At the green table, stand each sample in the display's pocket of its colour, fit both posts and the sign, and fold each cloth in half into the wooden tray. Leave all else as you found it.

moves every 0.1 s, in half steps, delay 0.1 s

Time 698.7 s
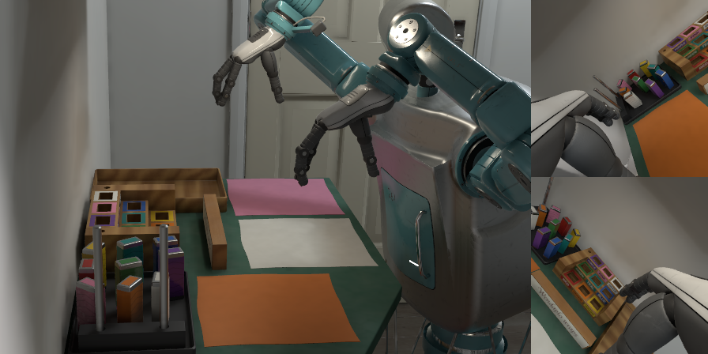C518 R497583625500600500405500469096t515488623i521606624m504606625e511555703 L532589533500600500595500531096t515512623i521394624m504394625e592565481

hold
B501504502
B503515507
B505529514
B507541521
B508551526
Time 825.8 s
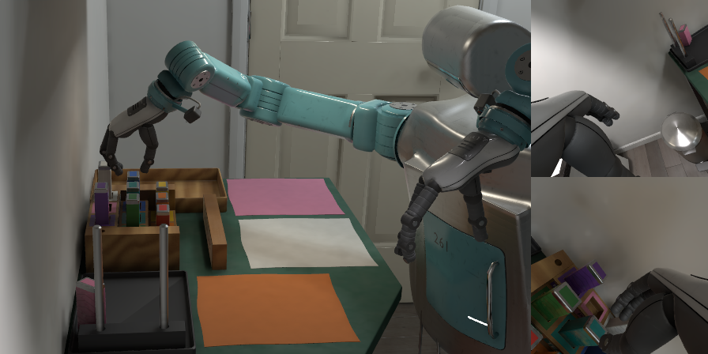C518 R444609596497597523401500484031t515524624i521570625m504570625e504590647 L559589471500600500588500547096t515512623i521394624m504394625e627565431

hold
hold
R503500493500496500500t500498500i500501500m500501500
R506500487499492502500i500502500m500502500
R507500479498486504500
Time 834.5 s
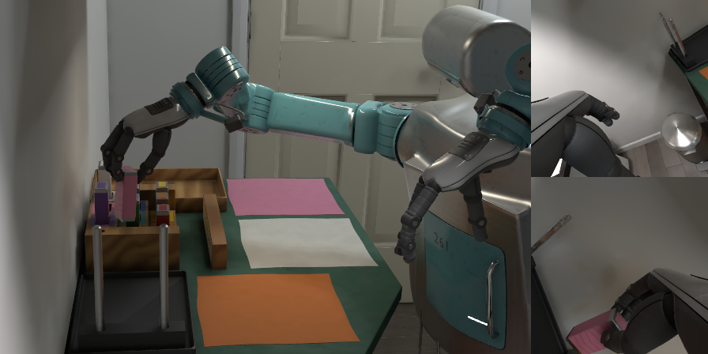C518 R450599553465594502419471449020t515529624i521564625m504564625e497590631 L559589471500600500588500547096t515512623i521394624m504394625e627565431

R493480547499526502500e506482516
R492480549500526500500
R488480554500524500500
R484482558500522500500
R480486561500518500500t499510498
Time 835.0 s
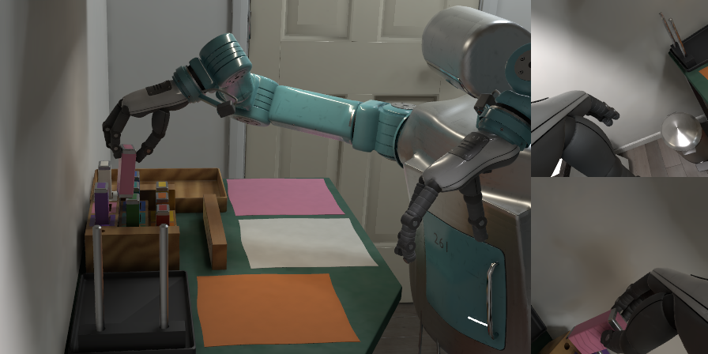C518 R447593566466593509410470470020t515529624i521564625m504564625e498586635 L559589471500600500588500547096t515512623i521394624m504394625e627565431

R477490560502514501500
R472494560502508501500
R470498559
R469500561
R468502558
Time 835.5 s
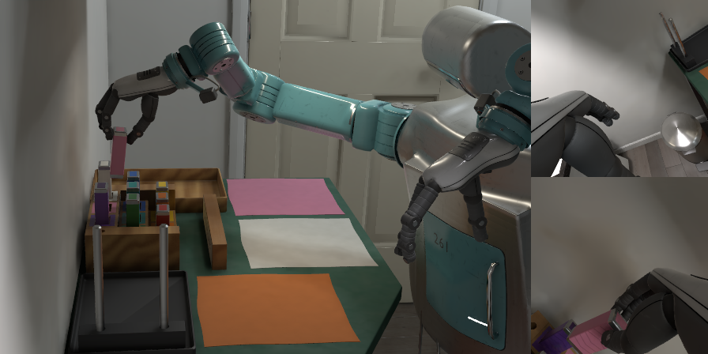C518 R441591583467593513407470479020t514529624i521564625m504564625e502587643 L559589471500600500588500547096t515512623i521394624m504394625e627565431

R472514551
R476530542
R483548525
R490558509e515512522
R496556500
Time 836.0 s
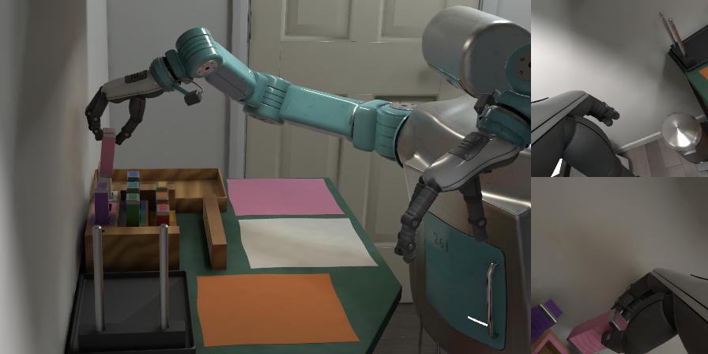C518 R434597595467593513407470479020t514529624i521564625m504564625e507590651 L559589471500600500588500547096t515512623i521394624m504394625e627565431

R498548499
R498536499t501510497
R498524499
R498512499
R500504500
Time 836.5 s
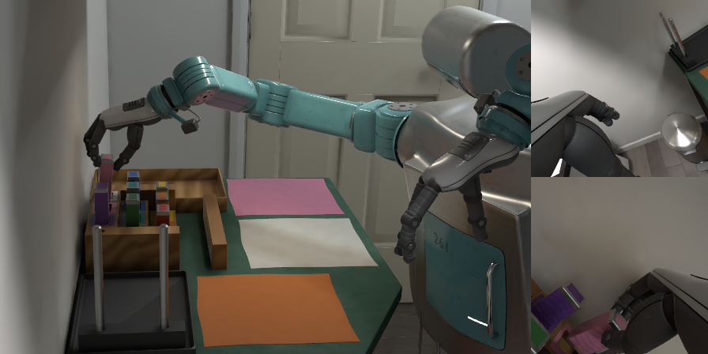C518 R433609595466593513407470479020t515529624i521564625m504564625e508593653 L559589471500600500588500547096t515512623i521394624m504394625e627565431

hold
hold
R498500499501504498500
R497504497504510495500
R496508494507510494500
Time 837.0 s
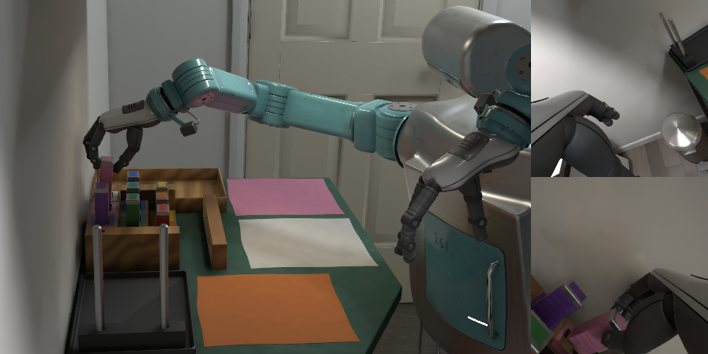C518 R433609595468594514406471481020t515529624i521564625m504564625e508593653 L559589471500600500588500547096t515512623i521394624m504394625e627565431

R497510497
R498510499
R500510500
R500510500
R500512500
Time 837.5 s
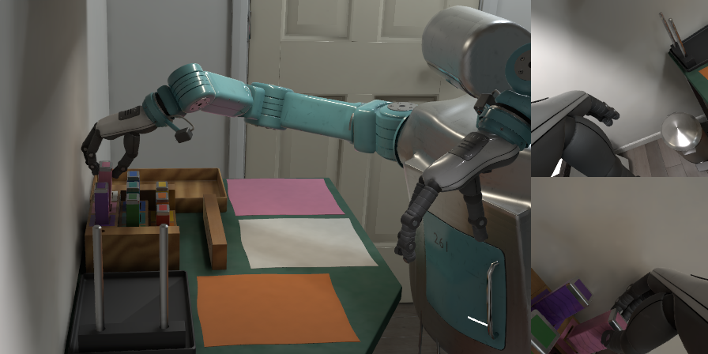C518 R432612594470594518405473484020t515529624i521564625m504564625e506593650 L559589471500600500588500547096t515512623i521394624m504394625e627565431

R500512500
R500512500
R500510500
R498510499
R498510499
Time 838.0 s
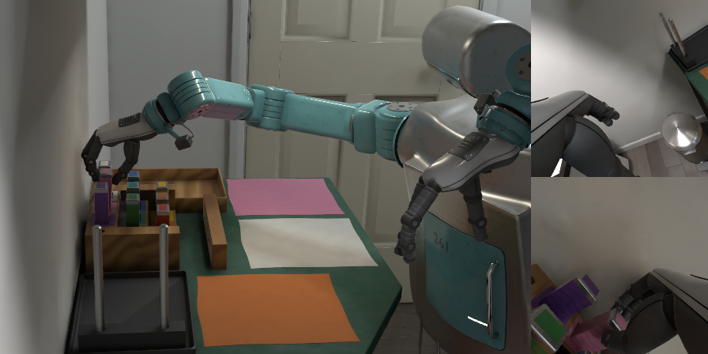C518 R432615594470594518405473483020t515529624i521564625m504564625e507594651 L559589471500600500588500547096t515512623i521394624m504394625e627565431

R500510500
R500508500
R500500500
hold
hold
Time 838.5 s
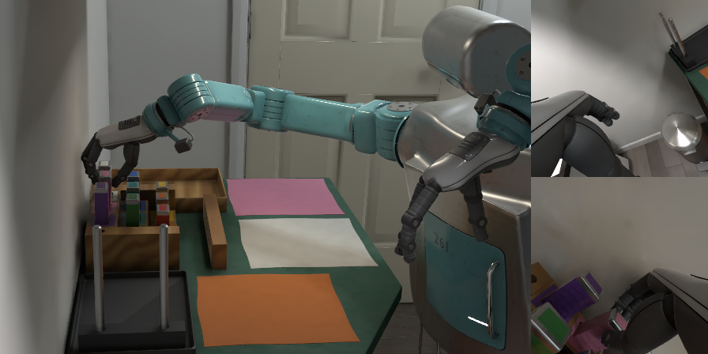C518 R432616594470594518405473483020t515529624i521564625m504564625e507595651 L559589471500600500588500547096t515512623i521394624m504394625e627565431

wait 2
R500500500
Rt501508498i500496499
Rt501504499i500498499m500499499
Rt500499500i500501500m500501500
Ri500501500
Rt500498500i500502500m500502500
Rt500498500i500502500m500503500
Rt500497500i500503500
Rt500498500i500502500
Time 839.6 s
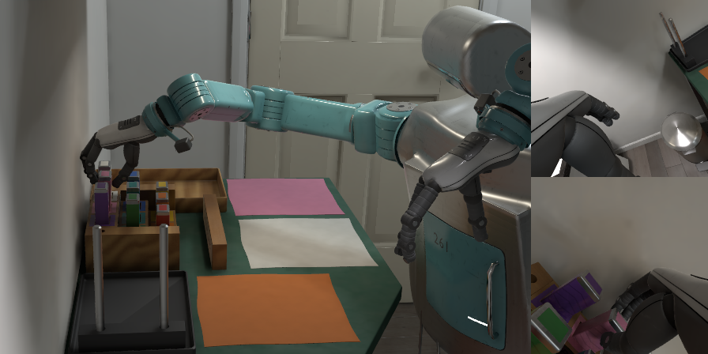C518 R432616594470594518405473483026t515527624i521567625m504568625e507595651 L559589471500600500588500547096t515512623i521394624m504394625e627565431

hold
Rm500501500
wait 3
R500496500
R500492500
R500482500
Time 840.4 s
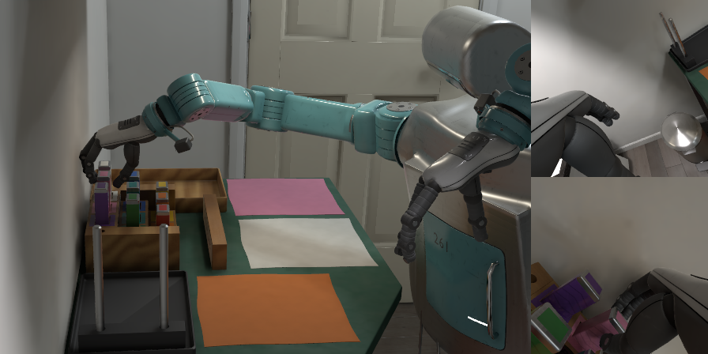C518 R432616594470594518405473483029t515525624i521568625m503569625e507595651 L559589471500600500588500547096t515512623i521394624m504394625e627565431

R500474500
R503468499
R506468501
R510468502
R514470504
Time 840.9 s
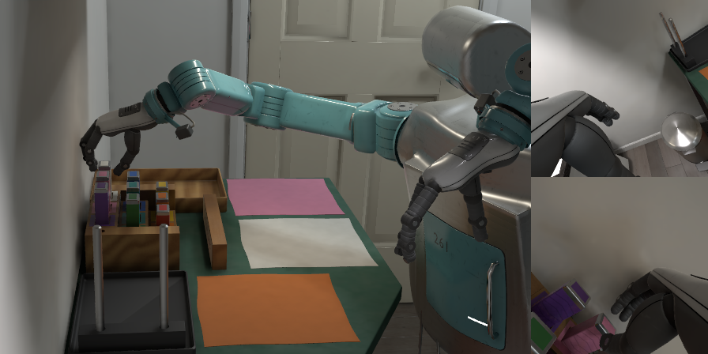C518 R433609594470594518405473483029t515525624i521568625m503569625e506593650 L559589471500600500588500547096t515512623i521394624m504394625e627565431

R510480502
Ri500501500m501500500
hold
hold
R508496492500496500500
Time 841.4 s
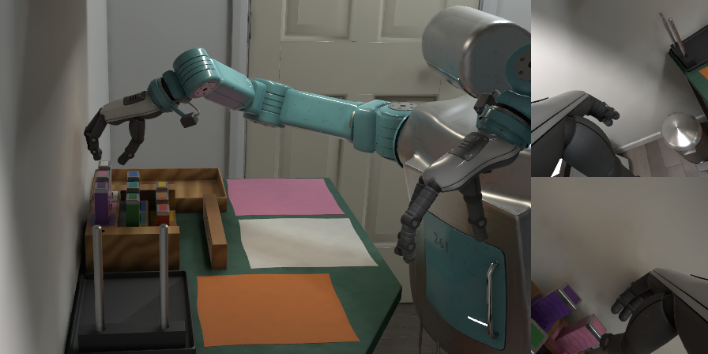C518 R434605595470594518405473483029t515525624i521569625m504569625e506592650 L559589471500600500588500547096t515512623i521394624m504394625e627565431

R515490485500492500500
R524486475499488497500
R529482467499484497500
R534480460499480497500
R536478457500476496500
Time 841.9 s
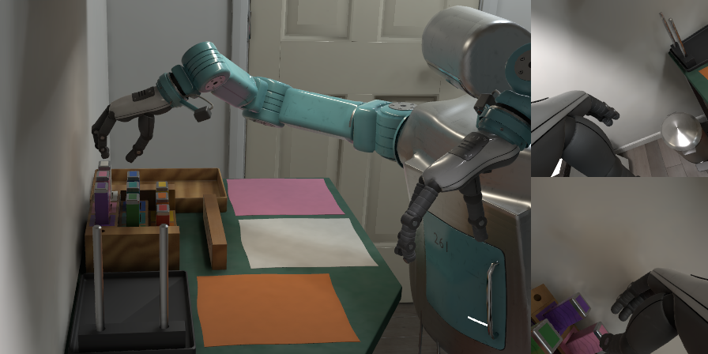C518 R440602589470594514407474474029t515525624i521569625m504569625e506591650 L559589471500600500588500547096t515512623i521394624m504394625e627565431

R535478454500476496500
R533482449500476496500e491486485
R530484445500478496500
R526486444502478496500
R525490443502478494500
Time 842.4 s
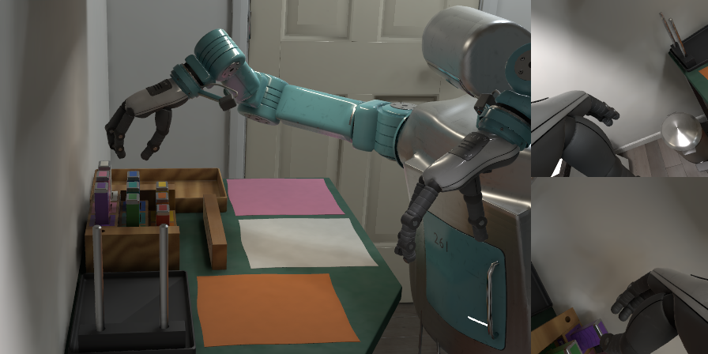C518 R449597575471595508414477454029t515525624i521569625m504569625e503588646 L559589471500600500588500547096t515512623i521394624m504394625e627565431

R522492440502478494500
R520492439504478495500
R517494440503478497500
R518494438503480497500
R518494438504480495500
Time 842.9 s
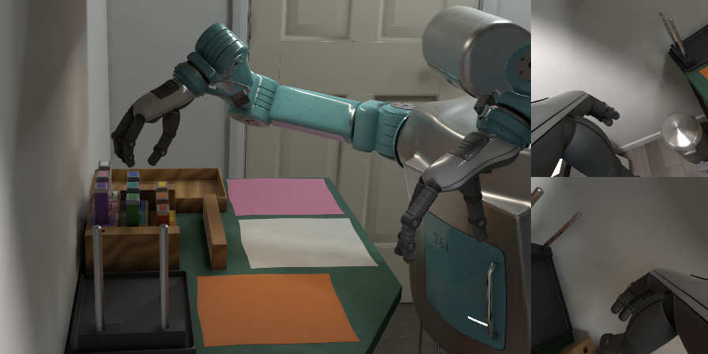C518 R454595559473596506424482437029t515525624i521569625m504569625e498587636 L559589471500600500588500547096t515512623i521394624m504394625e627565431

R518494438504478495500
R517494440503478497500e490486458
R517494440503480497500
R520494439504480495500
R518494438504478495500
